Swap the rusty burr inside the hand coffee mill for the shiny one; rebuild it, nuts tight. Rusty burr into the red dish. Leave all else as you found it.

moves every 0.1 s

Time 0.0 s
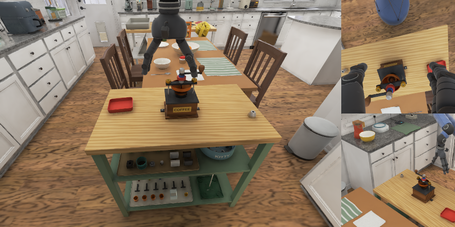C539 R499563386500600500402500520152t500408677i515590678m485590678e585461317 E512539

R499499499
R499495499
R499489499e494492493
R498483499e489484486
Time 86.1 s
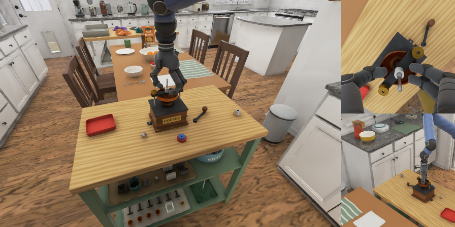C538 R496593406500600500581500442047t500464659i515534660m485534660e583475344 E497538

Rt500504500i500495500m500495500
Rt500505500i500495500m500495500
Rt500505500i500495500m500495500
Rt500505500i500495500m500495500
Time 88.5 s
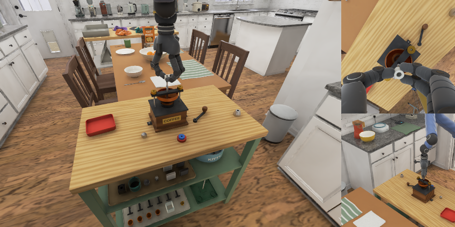C538 R496577406500600500581500442009t500482658i515512660m485515661e582467338 E497538

R498485494500505500500
R497495486500513500500e505501499
R497502478500523500500e510507503
R495509470500531500500e517517511
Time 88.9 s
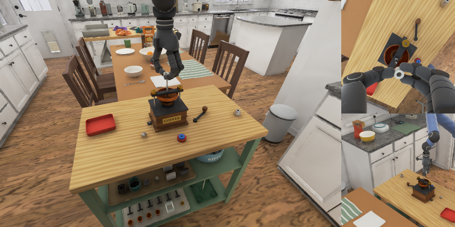C538 R495574401500600500568500427009t500482658i515512660m485515661e584467336 E497538

R495516465500535500500
R495522464499537500500
R495527463499538499500
R494530463500538499500e510523514
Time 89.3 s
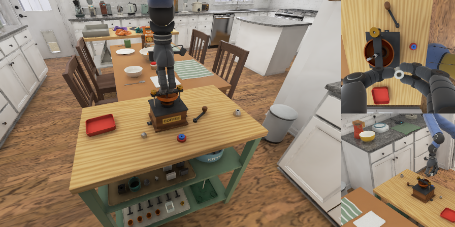C538 R493583386500600500520500402009t500482658i515512660m485515661e592476342 E497538

R494534463500537500500e509524515
R495537466499535500500e506520513
R496541469499533500500i500495497m500492495e502519513
R496543473500529500500e500525516
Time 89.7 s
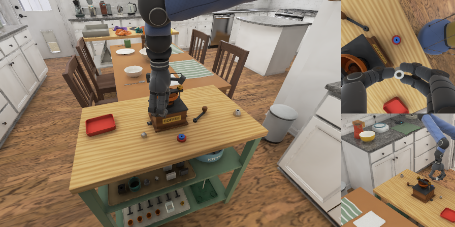C538 R491600372501600500469501405009t500482658i515512660m485515661e593484347 E497538

R496545476500524500500e500530519
R497546482500518501500e499531519
R498545488500511501500
R499539493499506500500
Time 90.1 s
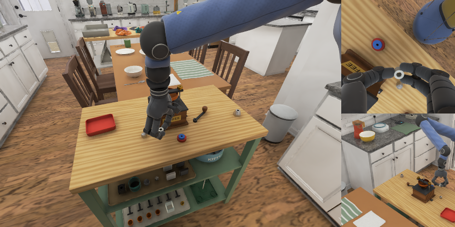C538 R490620364500600501444500417009t500482658i515512660m485515660e592496355 E497538

R500531496499503500500
R499524498
R499519498e498512506
R499515498e497509505
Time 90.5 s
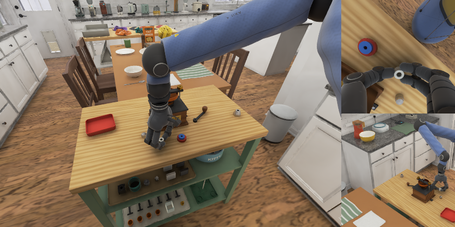C538 R490631363500600499441499419009t500482658i515512660m485515660e590504359 E497538

R499509499501500500500
R500504500
hold
hold
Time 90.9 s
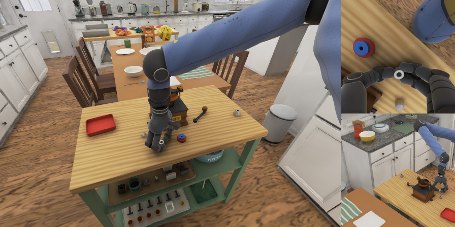C538 R490635364500600500441500419009t500482658i515512660m485515660e589505360 E497538

R499499499
hold
Rt500503499i500497499m500495498
R499498499t500501500i500499500m500499500
Rt500499500i500501500m500501500
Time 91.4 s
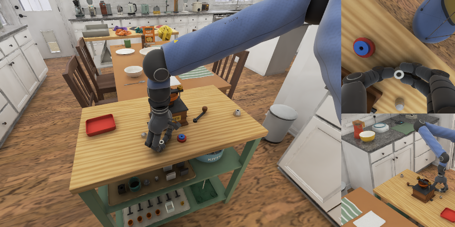C538 R490634363500600500441500419011t500481659i515513660m485516661e589505360 E497538

R499497499t500497500i500503500m500503500
R499495499t500496499i500504499m500504499
R499490499t500493501i500510500m500508500
R500482500t500491500i500513500m500510499
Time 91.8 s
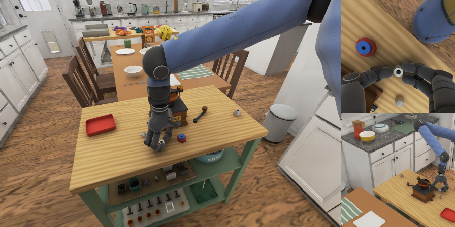C538 R490632363500600500441500419023t500475659i515520660m485522660e590504360 E497538

R500470502t500494500m500508500
R502460506e509478486
R505454513m500501500e511475483
R508453519500501500500e512477483
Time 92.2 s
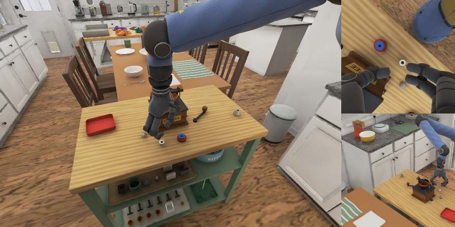C538 R492614368500600500441500419034t500471658i515528660m485528660e594495354 E497538

R509455524e512479484
R511458528500501499500e508479485
R512461530500501499500e502470479
R513462532e499469478
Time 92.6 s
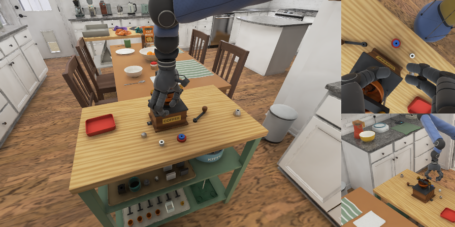C538 R497597380500600500440500420034t500471659i515528660m485528660e597483346 E497538

R514462534500501500500e500478484
R515465535e500487490
R515469537501502499500e497490493
R515471538501502499500e490484491
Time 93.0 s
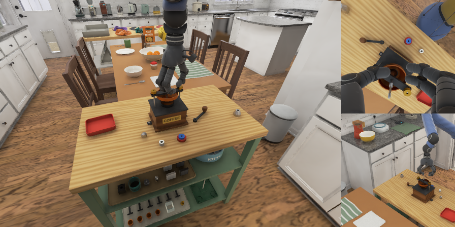C538 R504583396500600499439499421034t500471659i515528660m485528660e597476340 E497538

R515474538e485479488
R514481534e486486493
R511492525501501500500e492498501
R507502516
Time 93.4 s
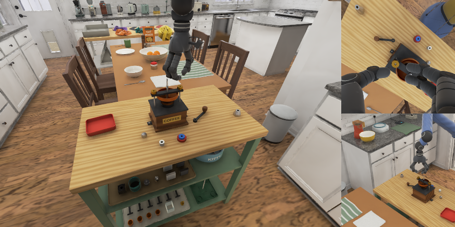C538 R510577410500600499438499422034t500471659i515528660m485528660e592470337 E497538

R503512508
R500518501501500499500
R499522498
R499523498
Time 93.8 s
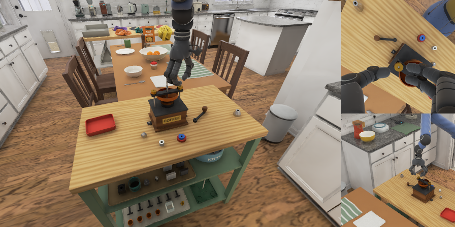C538 R511585411500600500438500422034t500471659i515528660m485528660e593474340 E497538

R499522499e506520514
R499517499
R499510499
R499504498
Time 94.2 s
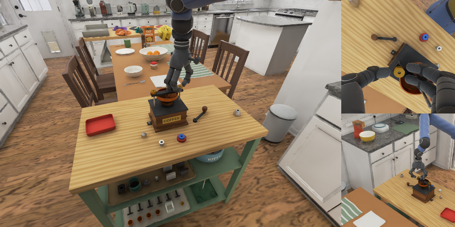C538 R511592411500600500438500422034t500471659i515528660m485528660e594479343 E497538

hold
R499499499
hold
hold
Rt500509500i500493500m500492500
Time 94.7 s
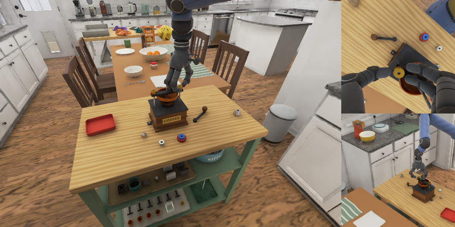C538 R511593411500600500438500422034t500471659i515528660m485527660e595479344 E497538

Rt500513500i500488500m500488500
Ri500488500m500488500
Rt500504500i500495500m500495500
Rt500494499m500500499
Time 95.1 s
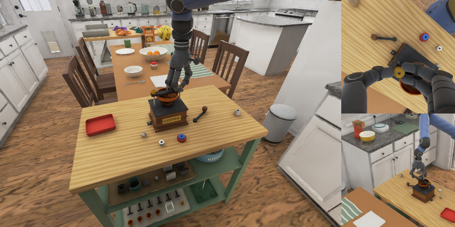C538 R511592411500600500438500422015t500480660i515518660m485517661e595479344 E497538

Rt500501497i500496498m500495497
Rt500509493i500491495m500490494
Rt500516491i500486493m500485493
R500498499500495500500
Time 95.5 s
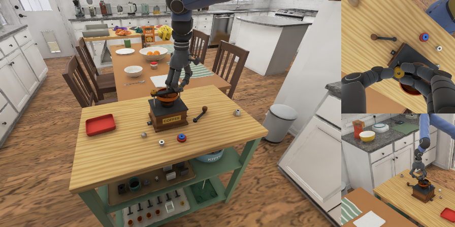C538 R511593411500600500438500421012t500480657i515515659m485514659e595480344 E497538

R499497499500486500500t500515493i500486494m500486494
R499498499500474500500
R499498499500460500500t500515492e492490495
R499498499500452500500i500486493
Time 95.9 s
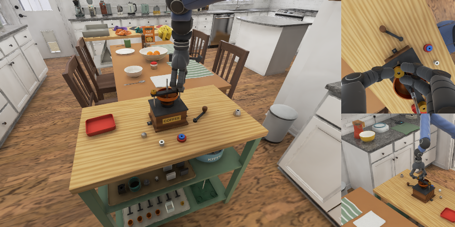C538 R510593411500600500470500404011t500480657i515515659m485514659e593477342 E497538

R499498499500449500500e490486492
R499498499500449501500
R499498499500449501500e489487492
R499498500500449500500
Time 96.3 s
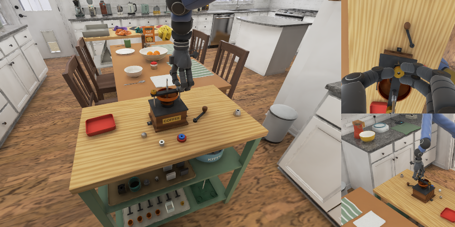C538 R510593411500600499552499415011t500480657i515514659m485514659e588470338 E497538

R499498499500449500500
R499498499500449501500e488486491
R500498499500449501500
R500498499500448500500t500514492i500488493m500488493
